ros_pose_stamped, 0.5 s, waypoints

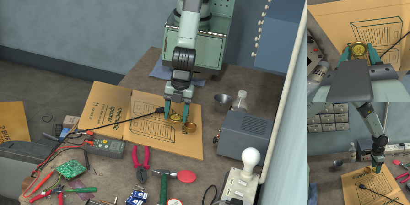R 512 10 74, 0 0 -100, 0 -100 0, 53. Camera 2034 168 1006, -85 -13 -50, -21 97 10
pose: {position: {x: 0.5120, y: 0.0104, z: 0.0739}, orientation: {x: 1.000, y: 0.000, z: 0.001, w: 0.001}}
gripper: {position: 0.0530}

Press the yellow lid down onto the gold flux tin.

pose: {position: {x: 0.4916, y: 0.0648, z: 0.0681}, orientation: {x: 1.000, y: 0.000, z: 0.000, w: 0.000}}
gripper: {position: 0.0440}
